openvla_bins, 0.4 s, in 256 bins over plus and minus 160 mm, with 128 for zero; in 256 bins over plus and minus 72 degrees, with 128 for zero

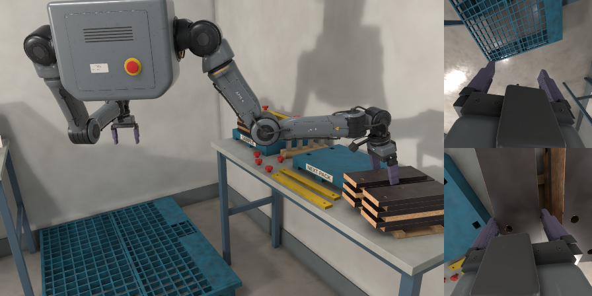R 561 90 1221, 30 88 36, 16 33 -93, 94. L -460 -33 1714, 5 94 34, 100 -3 -7, 94. Base. Camera 1501, -5 -94 -34

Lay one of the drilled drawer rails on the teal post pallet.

128 128 128 128 128 128 212 128 128 128 128 128 128 255 128 128 128
